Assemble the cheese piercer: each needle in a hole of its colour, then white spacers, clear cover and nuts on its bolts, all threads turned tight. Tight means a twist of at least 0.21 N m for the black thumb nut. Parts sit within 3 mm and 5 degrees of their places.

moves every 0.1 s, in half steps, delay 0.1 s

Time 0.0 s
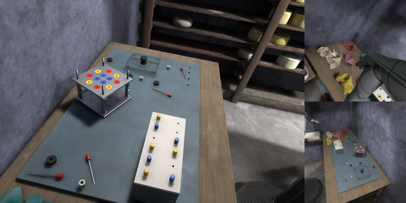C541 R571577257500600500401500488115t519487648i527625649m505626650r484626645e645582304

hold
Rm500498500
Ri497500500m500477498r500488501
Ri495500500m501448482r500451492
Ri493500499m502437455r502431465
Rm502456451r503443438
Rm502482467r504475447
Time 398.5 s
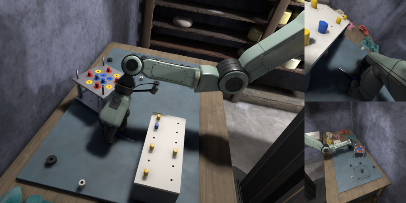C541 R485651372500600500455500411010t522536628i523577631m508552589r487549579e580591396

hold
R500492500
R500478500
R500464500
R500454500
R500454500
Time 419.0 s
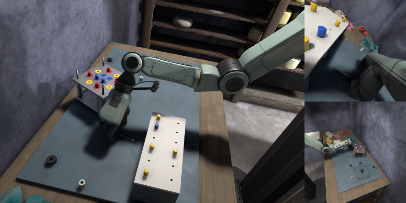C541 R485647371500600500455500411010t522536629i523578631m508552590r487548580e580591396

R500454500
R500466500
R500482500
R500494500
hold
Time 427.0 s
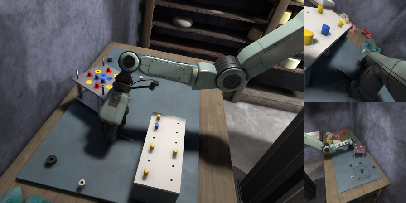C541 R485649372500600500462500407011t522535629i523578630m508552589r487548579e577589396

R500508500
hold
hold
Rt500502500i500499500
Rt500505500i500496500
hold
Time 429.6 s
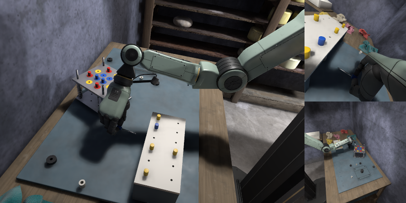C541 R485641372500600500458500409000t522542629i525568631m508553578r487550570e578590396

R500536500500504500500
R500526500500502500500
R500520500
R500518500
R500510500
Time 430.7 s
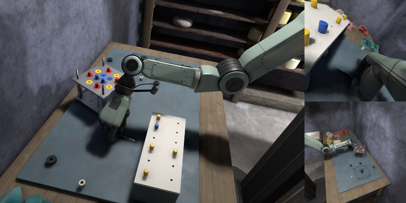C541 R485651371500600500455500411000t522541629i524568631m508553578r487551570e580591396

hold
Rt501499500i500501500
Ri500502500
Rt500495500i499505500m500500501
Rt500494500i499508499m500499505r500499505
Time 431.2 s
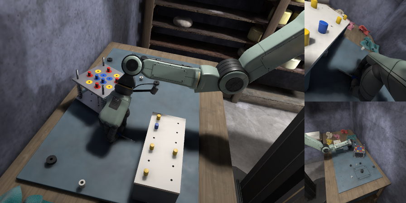C541 R485651371500600500455500411003t522540629i524570631m508553578r487551570e580591396

Rt500496500i499506499m500500507r500499507
Rt501499500m500500507r500499507
Rt500501500m500500506r500499505
hold
hold
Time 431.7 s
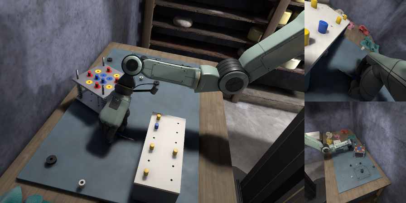C541 R485651371500600500455500411010t522535629i523577630m508553588r487549578e580591396

Rr500500501
hold
Rm500500501
R500492500
R500478500
R500464500
R500454500
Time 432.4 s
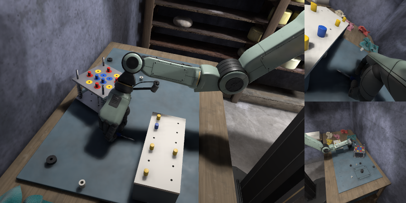C541 R485647371500600500455500411010t522536629i523577630m508553590r487549580e580591396

R500454500
R500460500
R500474500
R500488500
hold
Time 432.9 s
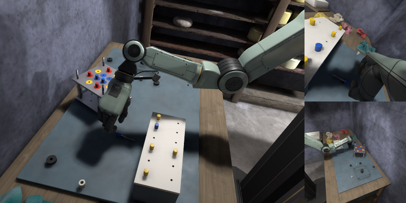C541 R485637371500600500455500411010t522536629i523577630m508553590r487549580e579591396

hold
R500516500500496500500t500499500i500501500
R500532500500492500500
R500540503500490500500
R500540503500490500500
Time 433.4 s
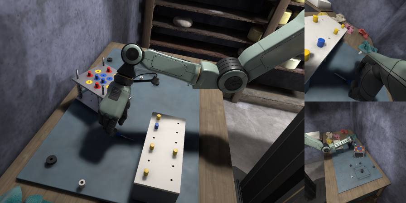C541 R485642371500600500459500409011t522535629i523578630m508553590r487549580e578590396

R500536500
R500532500
R500524500
R500516500
R500508500
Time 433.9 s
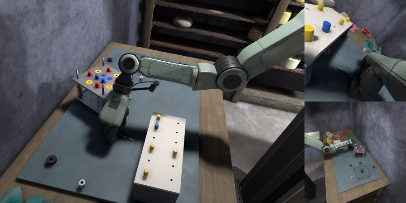C541 R485650372500600500462500408011t522535629i523578630m508553590r487549580e577589396

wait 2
Rt500502500i500498500
Rt500505500i500495500
hold
Ri500495500
Ri500495500
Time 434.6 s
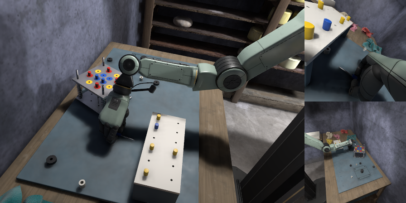C541 R485651372500600500462500408005t522539629i524574631m508553590r487549580e577589396

Rt500501500i500495500
Rt500502500i501495500
Rt500504500i500495500
Rt500500499i500499499
Rt501502498i501498498m500500497r500500498
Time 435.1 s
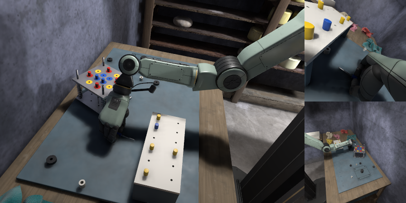C541 R485651372500600500462500408001t522541629i524568631m508553590r487549580e577589396

Rt501503498i501497498m500499496r500500496
R500492500t501504498i501496498
R500482500m500500496r500500496
R500478500m500500496r500500497
R500478500m500500496r500500497
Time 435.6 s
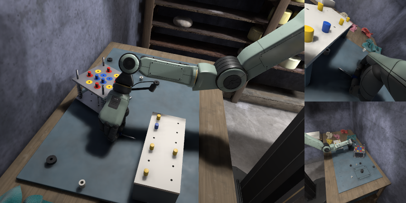C541 R485649372500600500462500408000t522541628i525568630m508552585r487549575e577589396

R500472500m500500496r500501497
R500468500500502500500
R500472500500506500500m500501497r500501498
R502486499499510498500
R500512497499510498500r500501498
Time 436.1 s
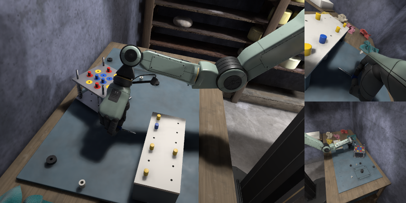C541 R485642372500600500460500408000t522541628i525568630m508553579r487550571e578590396

R500534497500506500500
R502536499
R500526500
R500520500
R500518500
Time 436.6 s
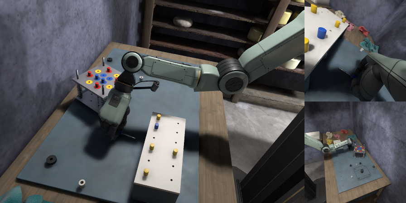C541 R485648371500600500455500411000t522541628i525568630m508553578r487551569e579591396

hold
hold
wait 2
Rt500502499i500498499
Rt499500500i500499500
Rt500499500i500501500
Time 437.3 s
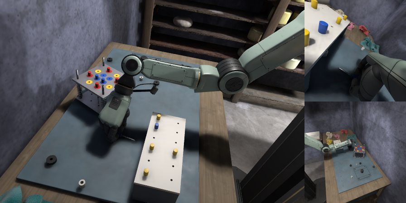C541 R485650371500600500455500411000t522541628i525568630m508553578r487551569e579591396

hold
Rt501499500i500501500
Rt500499500i500502500
Rt500495500i499507500m500499505r500499504
Rt500495500i499507500m500500507r500499506
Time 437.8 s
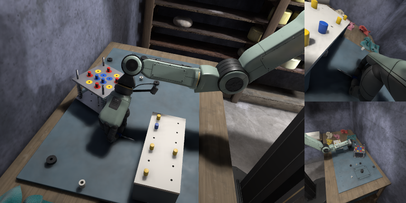C541 R485650371500600500455500411003t522540628i525570631m508553578r487551569e580591396

Rt500497500i499505500m500500507r500498508
Rm500500506r500499506
Rr500499504
Rm499500503r500500502
hold
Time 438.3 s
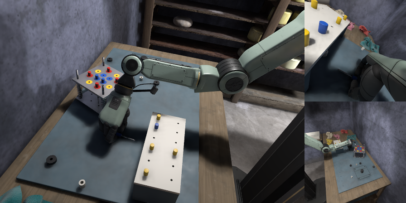C541 R485650371500600500455500411010t522535628i524577631m508552588r487548579e579591396

Rm500500501
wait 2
R500492500
R500478500
R500466500
R501456502
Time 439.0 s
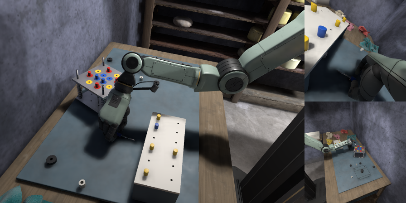C541 R485647371500600500455500411010t522535628i524577631m508552589r487548579e580591396

R500452500
R500458500
R500472500
hold
hold
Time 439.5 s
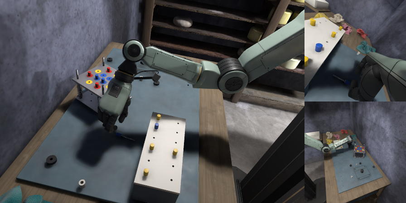C541 R485637371500600500455500411010t522535628i524577631m508552589r487548579e579591396

hold
hold
R500514500500496500500i500501500
R500530500500492500500
R501540502500490500500
R501542502500490500500
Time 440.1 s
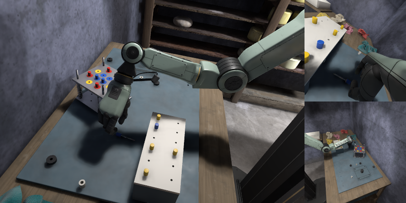C541 R485640371500600500458500409010t522535628i524578631m508552590r487548579e578590396

R500538500
R500530500
R500524500
R500516500
R500508500
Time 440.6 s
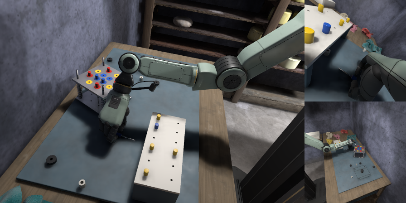C541 R485650372501600500462500407010t522535628i524578631m508552590r487548579e577589396

hold
R500500500500498500500
hold
hold
Rt500501500i500498500
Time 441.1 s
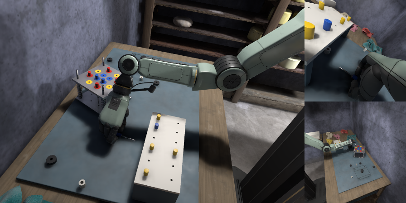C541 R485651372500600500463500407010t522535628i524578631m508552590r487548579e577589396

Rt500505500i500495500
hold
Ri501495500
Ri501495500
Ri501495500
Rt500502500i500495500
